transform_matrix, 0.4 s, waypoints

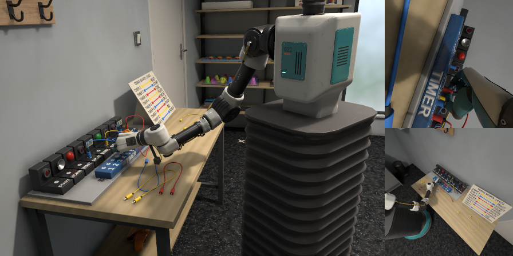R 413 -608 783, -3 -91 -42, 100 -5 4, 0, tips 16 36 106, 18 58 108, 7 45 63, -10 43 56, -22 42 51. Base. Camera 858 575 1307, -54 -77 -34, -81 58 -3
matrix: 0.055 0.998 -0.030 0.413 0.417 -0.050 -0.907 -0.608 -0.907 0.038 -0.419 0.783; gripper: 0.000; thumb: 0.016 0.036 0.106; index: 0.018 0.058 0.108; middle: 0.007 0.045 0.063; ring: -0.010 0.043 0.056; little: -0.022 0.042 0.051
base: 0.000 0.000 0.000

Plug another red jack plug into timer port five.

matrix: 0.049 0.998 -0.037 0.407 0.425 -0.054 -0.904 -0.608 -0.904 0.028 -0.426 0.768; thumb: 0.021 0.057 0.093; index: 0.023 0.037 0.094; little: -0.021 0.041 0.051
